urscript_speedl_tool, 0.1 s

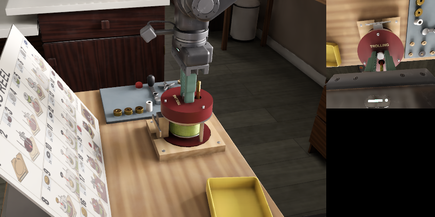R 56 394 692, 0 100 0, -24 0 97, 19. Camera 515, 0 53 85, 100 -1 0

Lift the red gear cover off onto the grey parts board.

speedl(in_tool([0.001, -0.002, -0.028, 0.00, 0.00, 0.00]), a=5)
rq_move(255)
